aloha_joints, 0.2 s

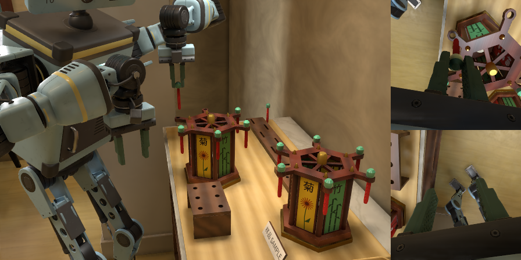R joints 110 51 -77 121 96 -101 99, 410 -219 265, 0 -1 -100, -48 -88 1, 52. L joints 134 43 -87 131 -65 93 32, 321 150 334, 0 1 -100, 84 54 0, 18. Torso joints 453. Base. Camera 936 -855 683, -44 80 -40, 88 47 -3
[2.344, 0.745, -1.525, 2.289, -1.131, 1.618, 0.560, 0.16, 1.914, 0.883, -1.339, 2.104, 1.670, -1.769, 1.727, 0.47, 0.453, 0.000, 0.000, 0.000]

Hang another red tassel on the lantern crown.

[2.310, 0.734, -1.543, 2.319, -1.173, 1.583, 0.592, 0.12, 1.914, 0.882, -1.338, 2.105, 1.670, -1.769, 1.729, 0.47, 0.453, 0.000, 0.000, 0.000]
